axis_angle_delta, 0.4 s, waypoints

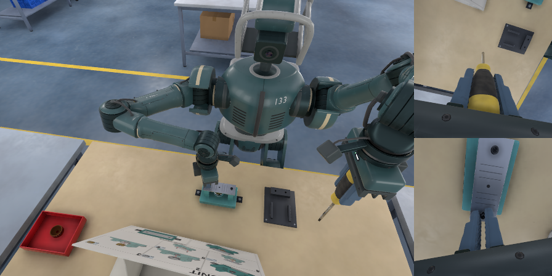R 328 -142 79, -1 0 -100, 93 37 -1, 8. L 479 159 380, -1 0 -100, -100 -5 1, 29. Base. Camera 758 -59 790, -66 -13 -74, -18 98 -1

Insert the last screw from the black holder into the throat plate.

right position: 0.0 0.0 0.0; rotation: 0.00 0.59 -0.81 0.1; gripper: 2.3
left position: 0.0 0.0 0.0; gripper: 0.0
base: 0.0 0.0 0.0
